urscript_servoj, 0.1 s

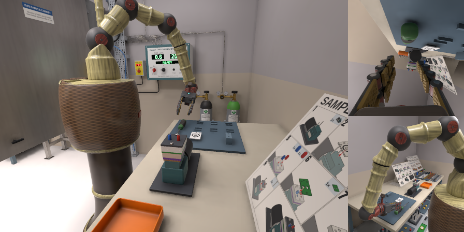R joints -30 43 51 68 -44 83 -25, 447 18 95, -21 -92 -33, 97 -15 -20, 46. Torso joints 412. Camera 426 -908 336, -4 96 -28, 100 3 -3
servoj([-0.5208, 0.7474, 0.8875, 1.1877, -0.7719, 1.4488, -0.4407])
rq_move(167)
set_torso([0.412])

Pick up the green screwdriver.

servoj([-0.5207, 0.7497, 0.8889, 1.1876, -0.7722, 1.4471, -0.4386])
